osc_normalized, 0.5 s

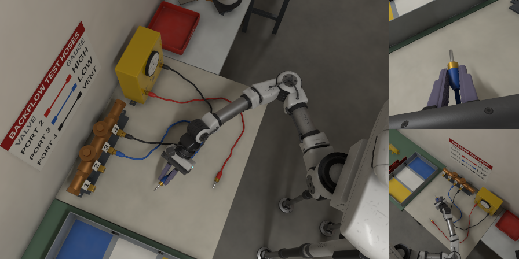R 726 210 72, 18 80 -57, 97 -22 0, 16. Camera 527 421 1279, 15 -33 -93, -89 -46 3

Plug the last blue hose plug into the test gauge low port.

[0.241, -0.621, 0.257, -0.004, 0.006, -0.561, 1.00]
